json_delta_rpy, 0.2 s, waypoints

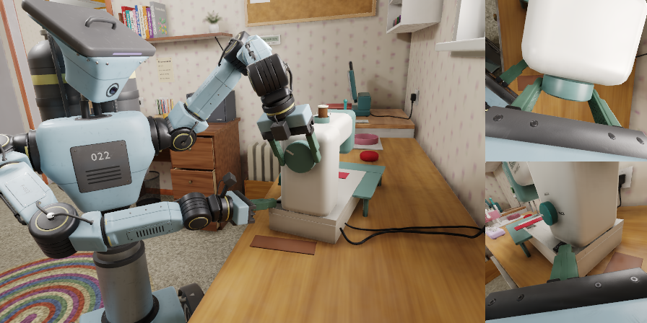R 347 391 841, 1 99 -13, 100 -1 0, 0. L 435 420 984, -3 38 -92, 80 56 21, 76. Camera 1044 13 1210, -88 38 -30, 41 91 -5

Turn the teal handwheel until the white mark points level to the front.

{"right": {"position": {"x": 1.1, "y": -0.3, "z": -7.8}, "rotation": {"roll": -1.3, "pitch": 0.0, "yaw": 0.0}}, "left": {"position": {"x": -0.6, "y": 0.2, "z": -0.5}, "rotation": {"roll": 5.4, "pitch": -7.1, "yaw": -0.8}, "grip": 0.61}}
